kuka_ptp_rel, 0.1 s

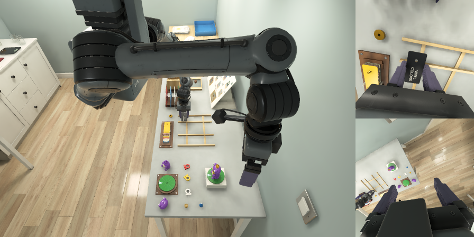R joints 142 32 -143 76 -83 45 116, 541 -373 659, 0 0 -100, 0 -100 0, 94. L joints -7 59 -52 107 -37 -45 23, 178 313 64, 0 0 -100, 97 26 0, 41. Torso joints 742. Base. Camera 468 -675 1109, -23 66 -72, 96 28 -5

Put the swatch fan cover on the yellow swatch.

L: PTP_REL {A1 -1.56, A2 -1.19, A3 -2.04, A4 1.46, A5 3.95, A6 -2.95, A7 -1.66}
L: GRIP(37.4)
